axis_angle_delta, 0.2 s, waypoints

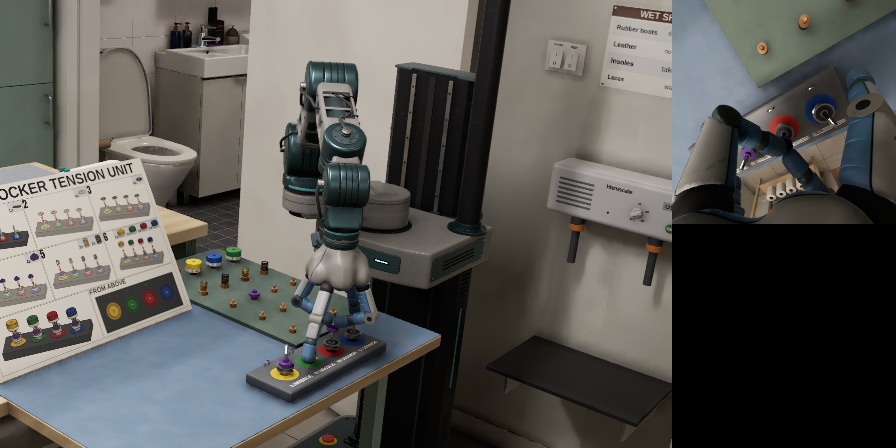R 537 234 55, 0 0 -100, -25 97 0, 2, tips 0 -10 127, 107 0 150, 0 11 127, -108 0 151. Base. Camera 1753 1059 722, -78 -54 -31, -59 80 9

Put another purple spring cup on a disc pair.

position: 0.0 0.0 -1.4; gripper: 0.0; thumb: 0.0 0.1 -0.1; index: 0.6 0.0 -0.3; middle: 0.0 -0.1 -0.1; ring: -0.5 0.0 -0.4
base: 0.0 0.0 0.0
